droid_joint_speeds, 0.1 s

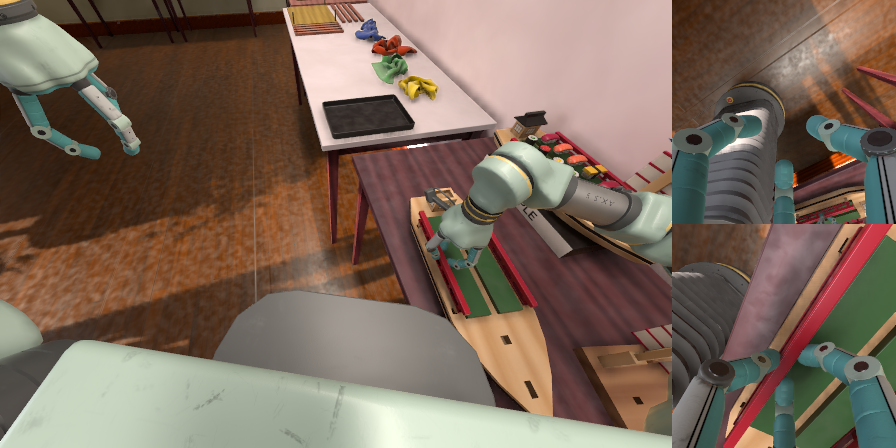R joints 73 47 -77 126 -136 115 -67, 395 -189 104, -1 6 -100, 27 -96 -6, 21, tips 0 -12 147, 18 11 147, -18 11 146. L joints 124 70 -91 109 -130 152 -2, 369 395 359, 0 -1 -100, 96 29 -1, 46, tips 0 31 146, 26 -15 147, -27 -15 147. Torso joints 361. Base. Camera 98 11 586, 58 8 -81, 14 -99 0

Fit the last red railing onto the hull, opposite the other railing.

[-0.05, -0.01, -0.02, 0.00, -0.04, -0.04, 0.02, 0.96, 0.000, 0.000, 0.000, 0.000, 0.000, 0.000, 0.000, 0.000, 0.000, 0.00, 0.00, 0.00, 0.00, 0.00, 0.00, 0.00, 0.68, 0.000, 0.000, 0.000, 0.000, 0.000, 0.000, 0.000, 0.000, 0.000, 0.000, 0.000, 0.000, 0.00]
